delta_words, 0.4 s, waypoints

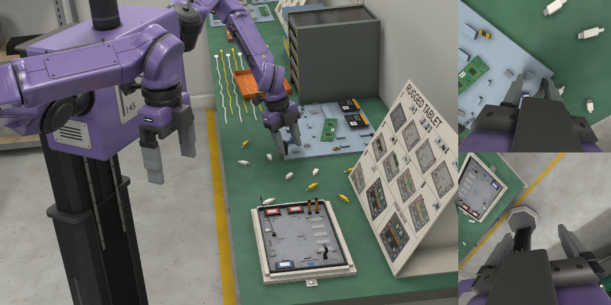R -148 549 1023, 0 100 0, -49 0 -87, 94. L 101 852 1642, 20 98 -1, -86 16 -49, 46. Base. Camera 882, -4 46 88, 100 8 0

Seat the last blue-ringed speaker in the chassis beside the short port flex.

R left 1 L left 8 up 36 tipaway 1 ccw 1 tipright 1 B500500500
